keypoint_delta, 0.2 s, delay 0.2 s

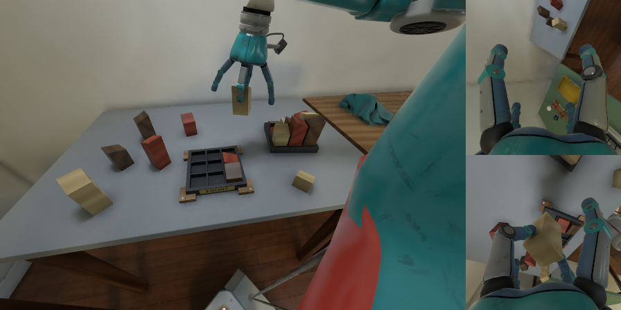R 25 158 399, -13 99 1, -26 -3 -97, 35, tips 0 -24 122, 75 0 122, 0 25 122, -76 0 122. L -416 -41 -241, -9 52 85, 92 36 -13, 126, tips 0 73 123, 73 0 123, 0 -73 123, -73 0 123. Base. Head -46 43. Camera 352, 0 68 73, 100 0 0

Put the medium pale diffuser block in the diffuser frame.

R471549473470496477508498504t500523488i500500500m500467479r500500500 L500500500501500500501500500 B500500500
